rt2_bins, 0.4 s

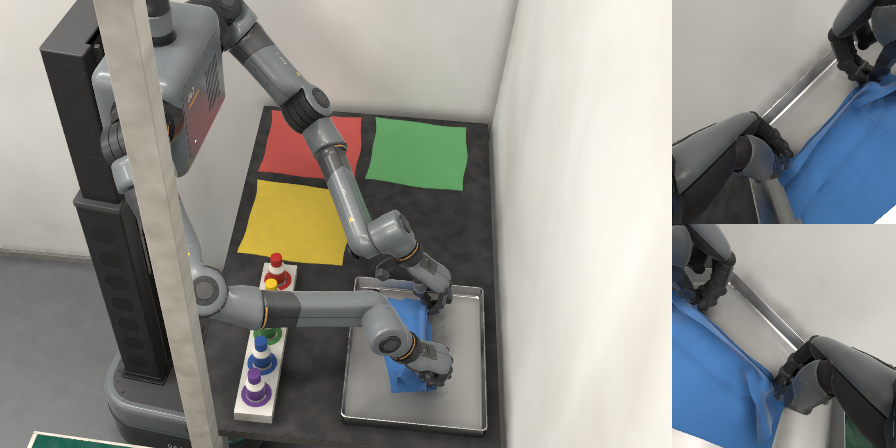R 670 -285 27, 1 0 -100, 96 29 0, 0, tips 17 41 122, 24 55 124, 6 51 124, -14 43 56. L 643 -101 26, -1 -1 -100, -100 6 1, 0, tips 15 -51 120, 25 -60 126, 6 -57 122, -14 -43 56. Base. Camera 650 -1233 1492, -13 66 -74, 98 22 2

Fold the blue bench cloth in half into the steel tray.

0 129 128 126 129 127 128 255 128 128 128 128 128 128 128 128 128 128 128 128 129 128 126 128 128 128 255 128 128 128 128 128 128 128 128 128 128 128 128 128 128 128
